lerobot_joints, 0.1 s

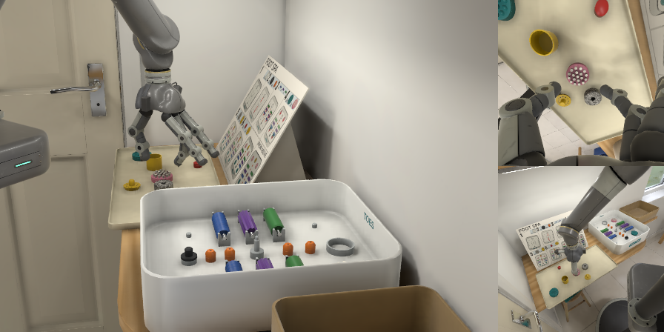R joints -58 28 23 116 -30 47 69, 160 468 73, 1 -1 -100, 98 20 0, 69, tips 0 -48 176, 30 125 157, 0 45 178, -30 124 157. Torso joints 759. Base. Camera 1130 -534 539, -55 77 -34, 81 58 0
{"j1.pos": -58.4, "j2.pos": 28.0, "j3.pos": 23.2, "j4.pos": 115.7, "j5.pos": -29.6, "j6.pos": 46.7, "j7.pos": 68.7, "grip.pos": 45, "thumb_x.pos": 0.0, "thumb_y.pos": -47.6, "thumb_z.pos": 175.9, "index_x.pos": 30.3, "index_y.pos": 124.6, "index_z.pos": 156.8, "middle_x.pos": 0.0, "middle_y.pos": 44.5, "middle_z.pos": 177.7, "ring_x.pos": -30.3, "ring_y.pos": 124.3, "ring_z.pos": 157.0, "t1.pos": 758.6, "forward.pos": 0.0, "left.pos": 0.0, "turn_left.pos": 0.0}

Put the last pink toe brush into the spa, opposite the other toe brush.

{"j1.pos": -60.0, "j2.pos": 29.0, "j3.pos": 22.6, "j4.pos": 115.4, "j5.pos": -29.6, "j6.pos": 45.3, "j7.pos": 71.9, "grip.pos": 45, "thumb_x.pos": 0.0, "thumb_y.pos": -47.4, "thumb_z.pos": 175.8, "index_x.pos": 30.3, "index_y.pos": 124.7, "index_z.pos": 156.7, "middle_x.pos": 0.0, "middle_y.pos": 44.9, "middle_z.pos": 177.8, "ring_x.pos": -30.3, "ring_y.pos": 124.4, "ring_z.pos": 157.0, "t1.pos": 758.6, "forward.pos": -0.1, "left.pos": 0.0, "turn_left.pos": 0.0}
